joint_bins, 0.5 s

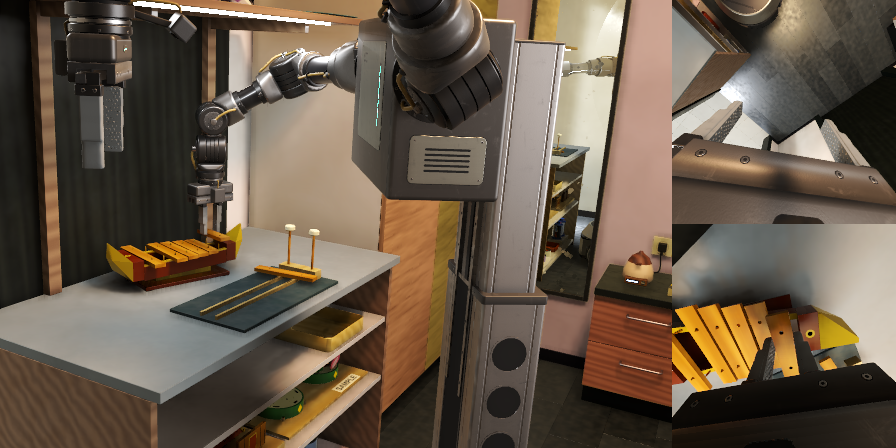R joints 81 71 -113 78 -58 4 -27, 422 -620 113, 0 1 -100, -82 -58 -1, 27. L joints -38 138 44 102 -75 34 139, 497 392 467, 0 0 -100, 0 100 0, 110. Torso joints 777. Base. Camera 350 1194 588, -14 -96 -24, -99 13 5

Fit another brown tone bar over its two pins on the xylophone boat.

125 125 128 121 130 131 126 2 128 128 128 128 128 128 128 255 128 128 128 128
